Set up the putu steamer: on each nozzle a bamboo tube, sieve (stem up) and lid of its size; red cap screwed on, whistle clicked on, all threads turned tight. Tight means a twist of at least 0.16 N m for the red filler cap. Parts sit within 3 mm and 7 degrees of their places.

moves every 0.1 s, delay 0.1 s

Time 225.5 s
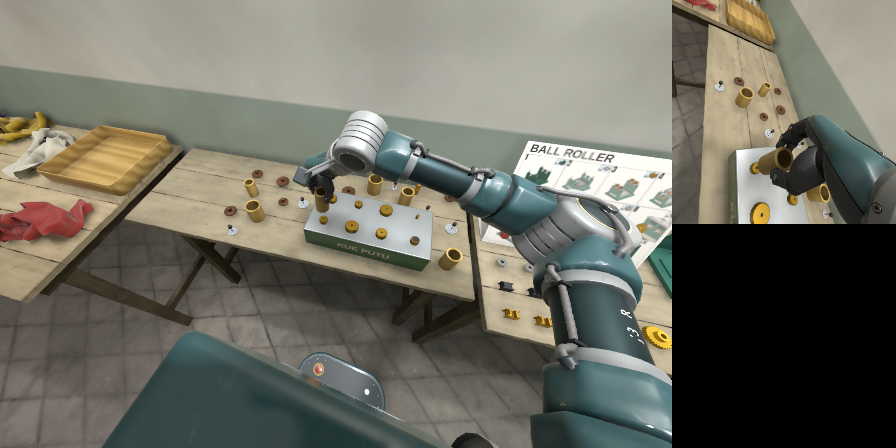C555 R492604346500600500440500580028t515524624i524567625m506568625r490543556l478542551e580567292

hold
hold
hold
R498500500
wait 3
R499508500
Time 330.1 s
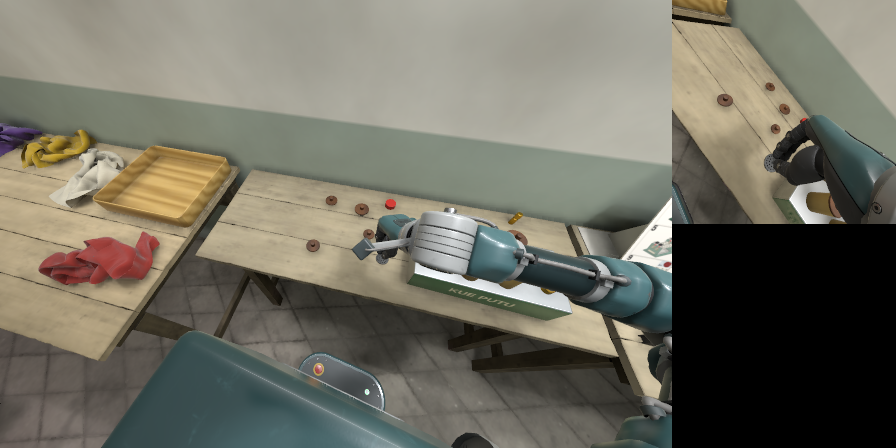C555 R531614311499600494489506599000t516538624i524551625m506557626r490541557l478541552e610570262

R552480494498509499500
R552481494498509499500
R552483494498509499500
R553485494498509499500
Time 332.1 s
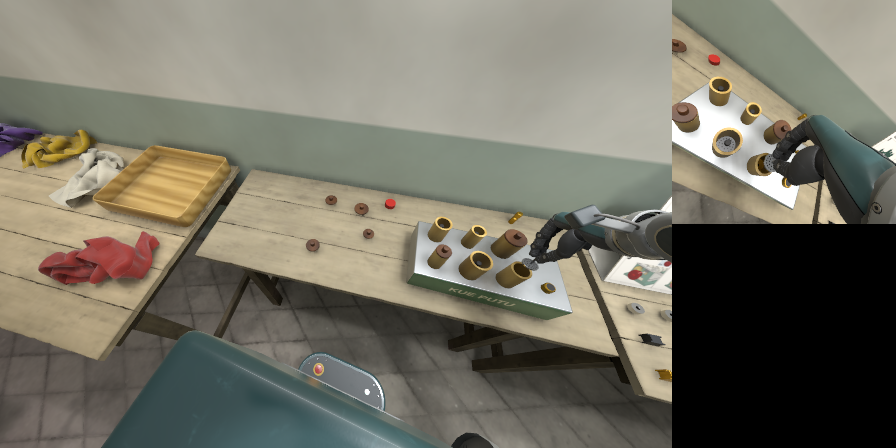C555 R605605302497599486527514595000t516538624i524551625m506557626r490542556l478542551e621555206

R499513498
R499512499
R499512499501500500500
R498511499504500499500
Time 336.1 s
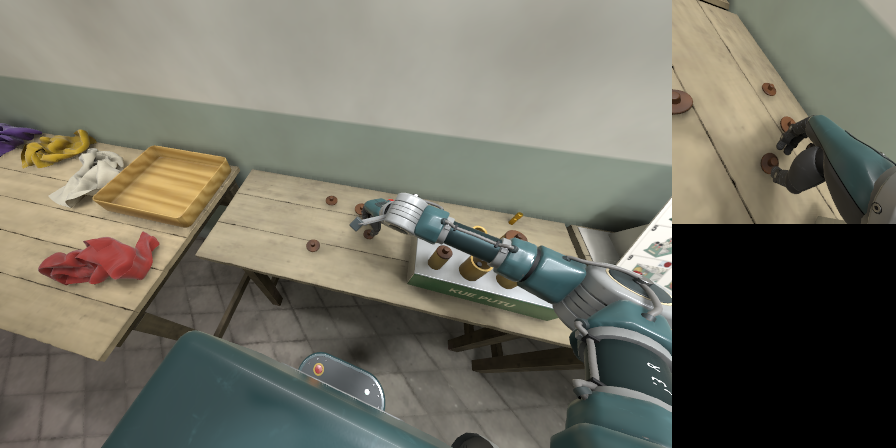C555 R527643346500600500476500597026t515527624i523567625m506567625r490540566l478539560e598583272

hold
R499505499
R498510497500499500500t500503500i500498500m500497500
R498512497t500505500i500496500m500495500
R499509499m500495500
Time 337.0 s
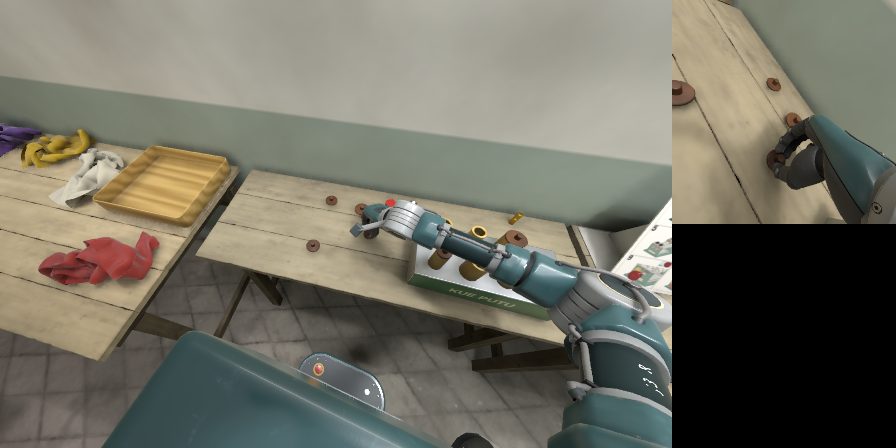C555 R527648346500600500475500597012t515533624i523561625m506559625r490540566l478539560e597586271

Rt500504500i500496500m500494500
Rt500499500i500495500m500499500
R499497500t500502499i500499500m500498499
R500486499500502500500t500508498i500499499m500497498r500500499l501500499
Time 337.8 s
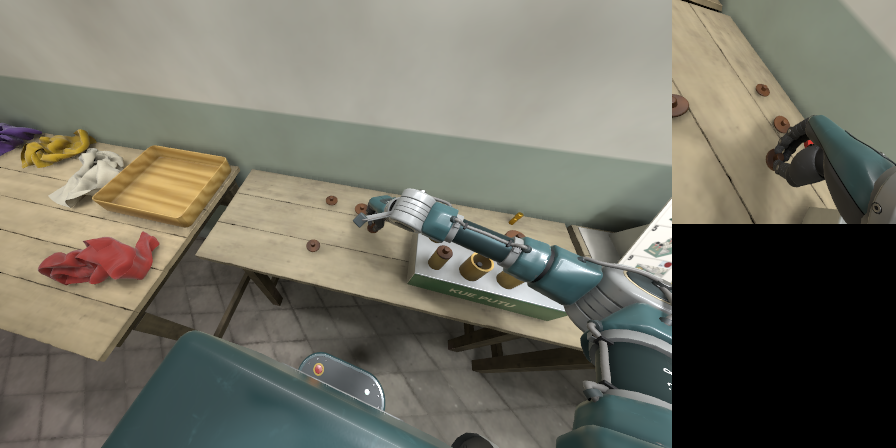C555 R532633344500600500482499598006t516537624i524559625m507555625r490540563l479539557e603578269

R536456488499508499500t500508497i499494498m499496498
R541461487499509499500t500510497m499495498r500500497l500500498
R543464487500509500500i499494498r500501497l500500498e523476470
R546467486500509500500l500500498
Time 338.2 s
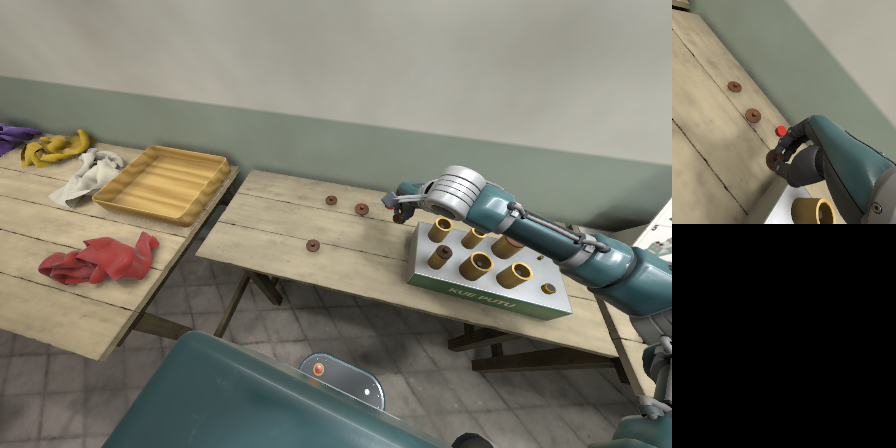C555 R547618340500600500493500600005t515537624i524558625m506554625r490540560l479539554e609571262

R549471485499509500500t501508498m500497499r500501498l500501498
R550476485499509500500t500506498i499495498m500499499
R552480485500509499500r499501499
R553486484500508499500l500501499
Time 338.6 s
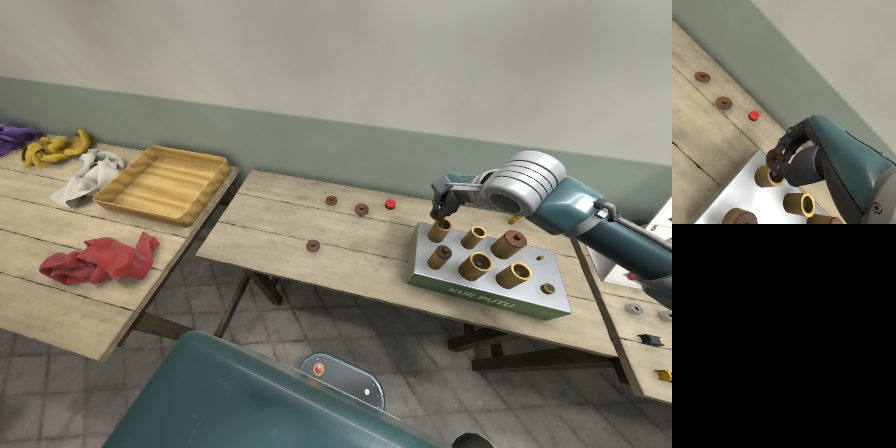C555 R567607334500600500506500600005t515537624i524558625m506554625r490541557l479540552e618563247

R552492484500508500500r499502499
R544499486500506500500e507493465
R534504490500504499500e504495475
R518504495500502499500
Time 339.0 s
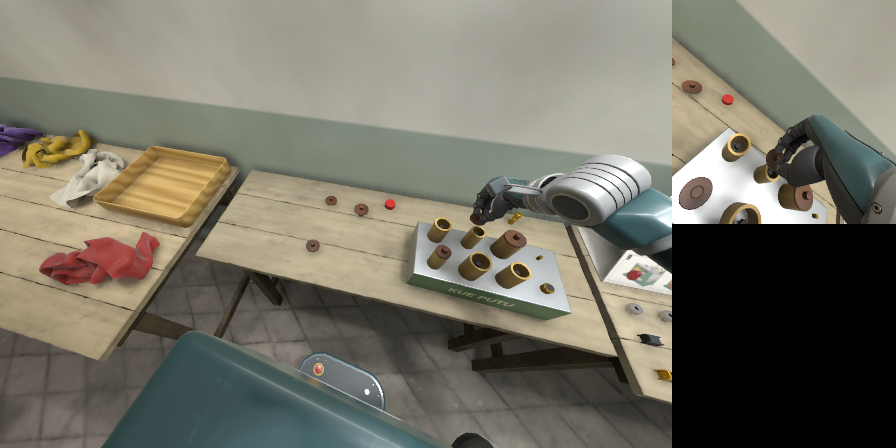C555 R589605327500600500516500599005t515537624i524558625m506554625r490542556l478541551e622560230

hold
hold
R498499499
hold
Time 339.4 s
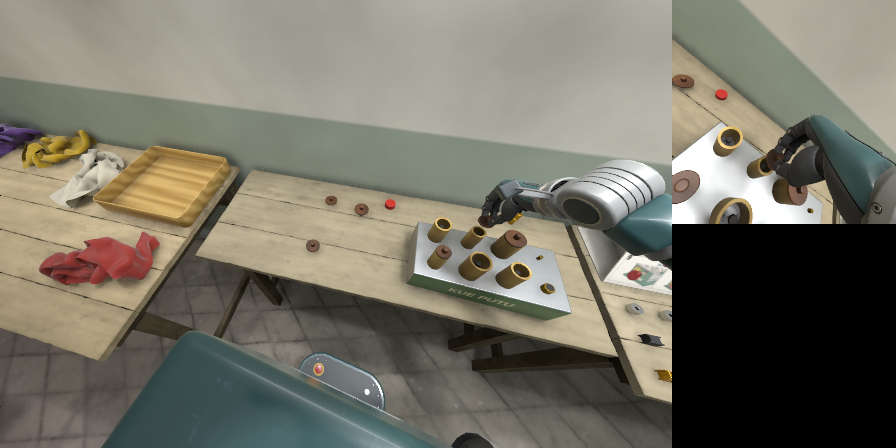C555 R590605327500600500517500599005t515537624i524558625m506554625r490543556l478541551e622560228

hold
hold
R499507499
R500514498
R501517497
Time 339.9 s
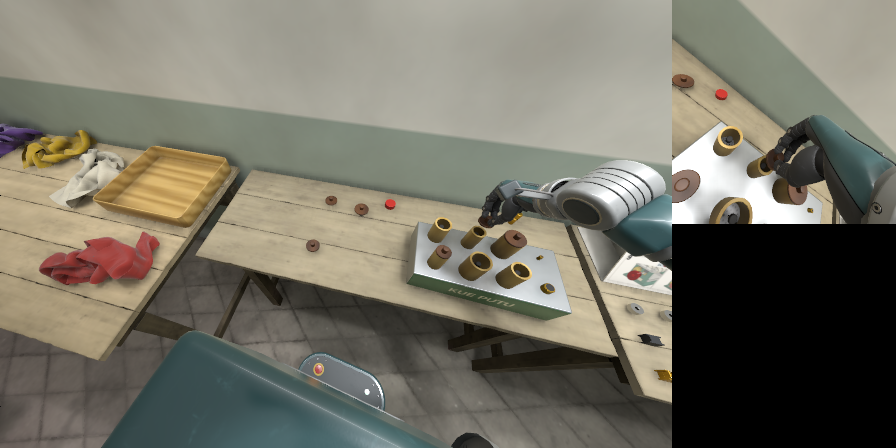C555 R590606327500600500517500599005t515537624i524558625m506554625r490543556l478541551e622560228

R500514498t502507498i498494498m500499500
R499510499
R498507500t501505499i499496499
R498506500t500502500i500498500m500499500
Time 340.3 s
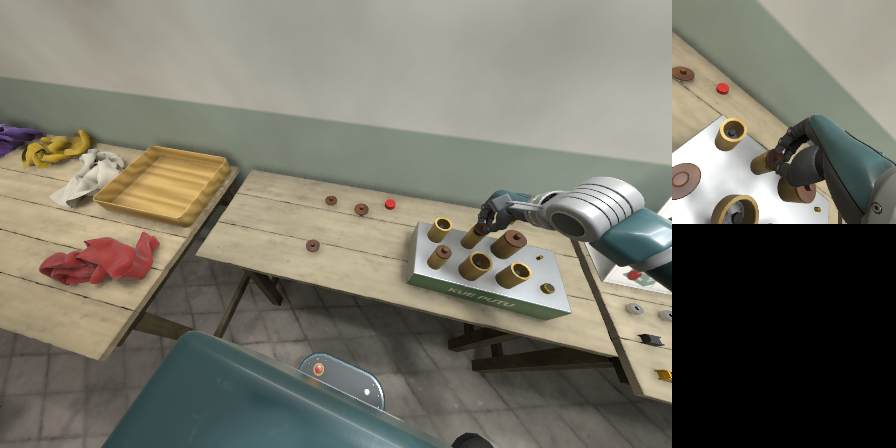C555 R591612326500600500517500599005t515537624i524559625m506554625r490543556l478541551e622562227

R499505499t500499500i501500500m500501500
R499503499t500499500i500501500m500502500
Rt500498499i500502499m500503499
Rt500498500i500503500m500503500
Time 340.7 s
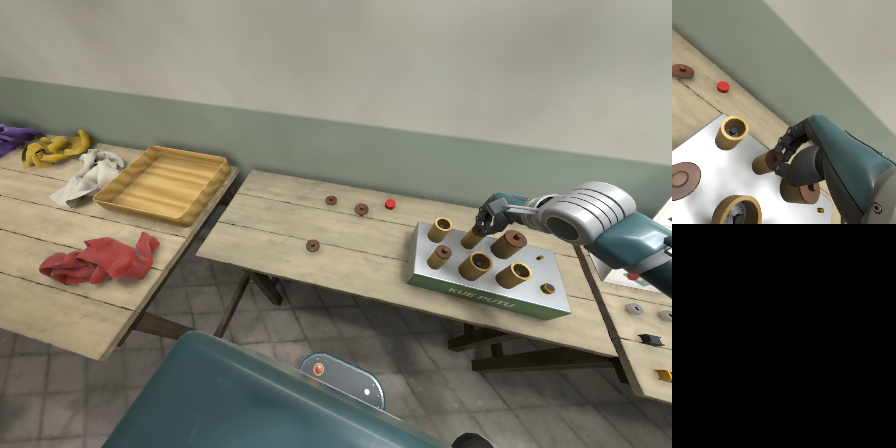C555 R591614326500600500517500599007t515535624i525560626m506555625r490543556l478541551e622562227

Rt500494500i500506500m500508500r500499501l500499501
Rt500493500i500506500m500509500r500499504l500499504
Ri499503500m500507500l500499503
Rt500497500r500499507l501499506
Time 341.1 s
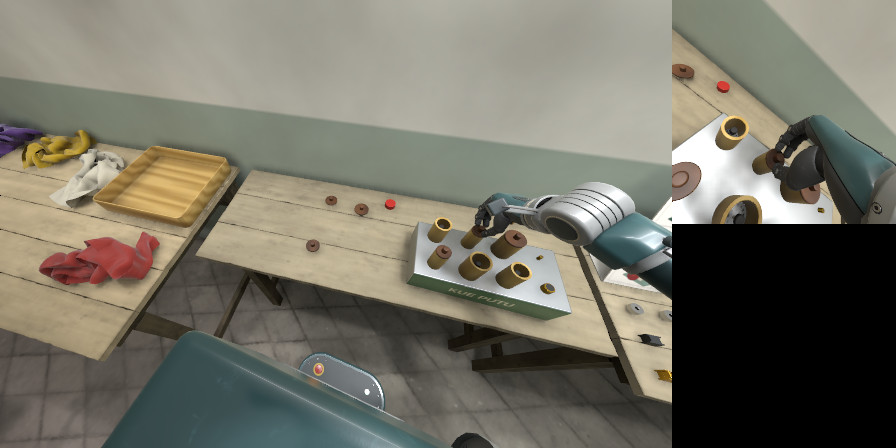C555 R591614326500600500517500599021t515529624i524566625m506564625r490541559l478540554e622562227

R498497499l501499504
R497486500r500499505l501499504
R492476504500499500500t500499500i500501500m500501500r500500502
R477480514500496500500
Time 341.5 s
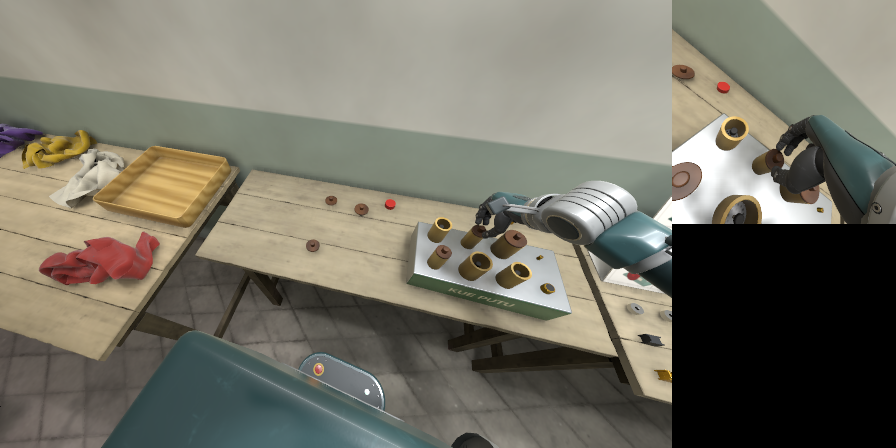C555 R591612326500600500517500599024t515527624i523566625m506566625r490540565l479539558e622562227

R461491524500494500500e494499538
R453504530499493500500e490505546
R452511531500493500500e487510545
R453518529500492500500e484513543
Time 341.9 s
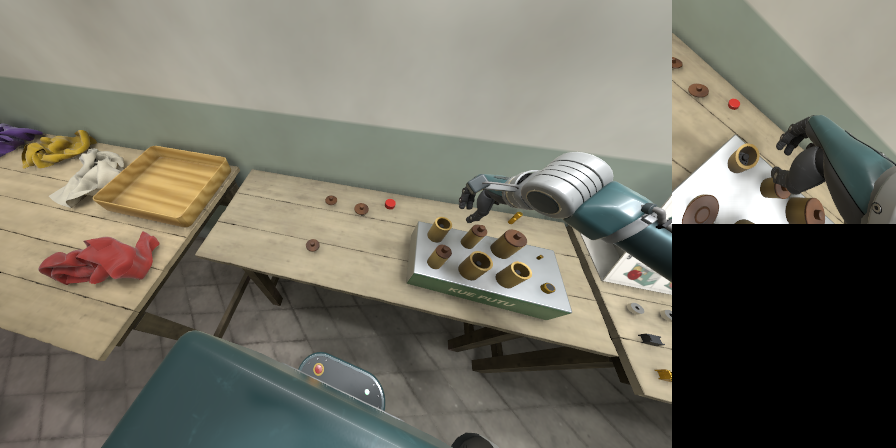C555 R578608335500600500510500599025t515527624i524567625m506567625r490540566l479539559e620562241

R454521527500492500500
R455522528501492500500
R454524528501492500500
R455525527500491500500
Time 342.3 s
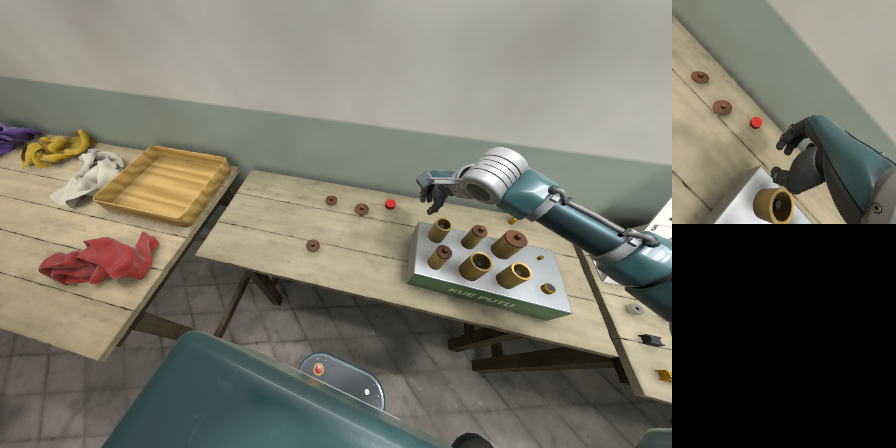C555 R560616347500600499499501600026t515527624i524567625m506567625r490540566l479539559e612567259

R456526527500491500500e472513535
R458527527501492500500
R458529526501493500500
R459531525501493500500
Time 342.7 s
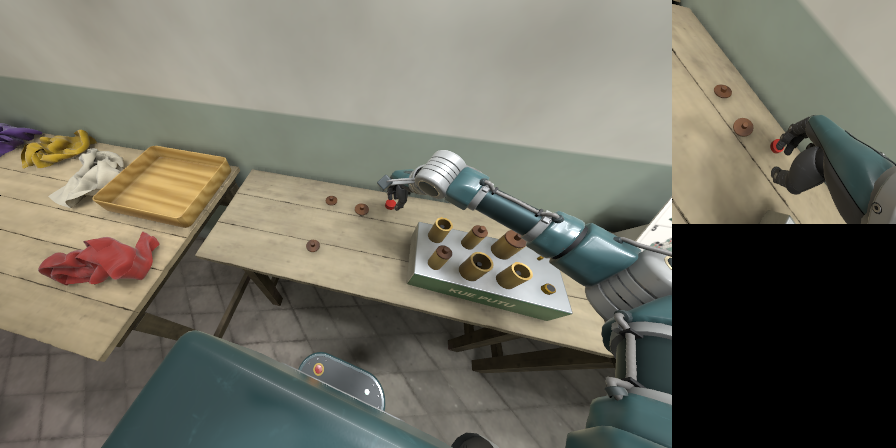C555 R542627359500600499486501599026t515527624i524567625m506567625r490540566l479539559e600573273

R460530524501493501500
R467527520501494501500
R476521515501496500500e476508515
R487511507
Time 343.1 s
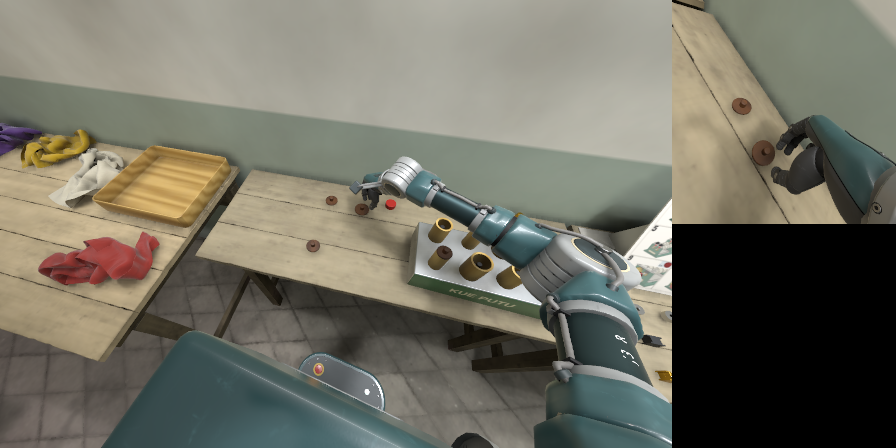C555 R526641370500600499476501597026t515527624i524567625m506567625r490540566l479539559e585581285

R495503502
hold
R500499499500500500500
hold
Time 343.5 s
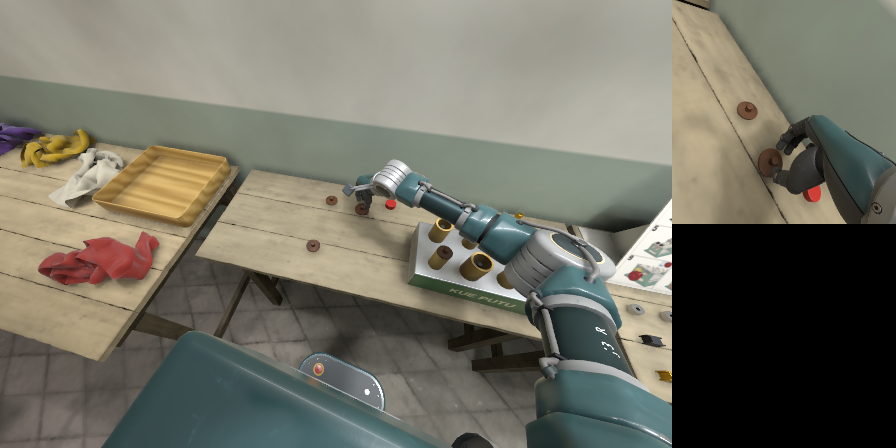C555 R524643371500600500475500597026t515527624i524567625m506567625r490540566l479539559e583581286

hold
hold
R499505500
R499511501t500502500i500497500m500499500
R499513500t500504500i500495500m500496500
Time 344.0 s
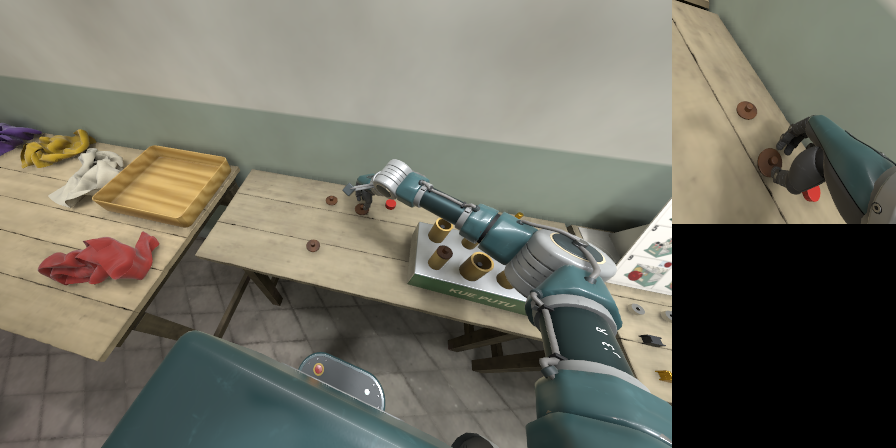C555 R524644371500600500475500597025t515527624i524567625m506567625r490540566l479539559e583582286

R499510500t500504500
R499507499t500504500i500495500m500496500
R498504499t500503500i500495500m501496500
Rt500503500i500495500
